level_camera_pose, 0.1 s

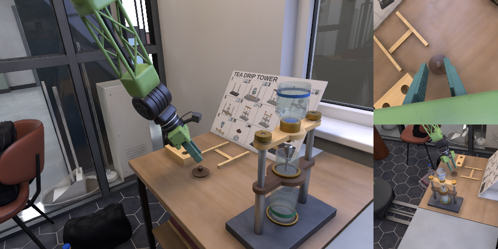R 12 383 662, 53 85 3, 6 0 -100, 34. Base. Camera 445, -3 37 93, 100 8 0
R503596416553585503506500400034 B500500500

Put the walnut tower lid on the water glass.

R503598416
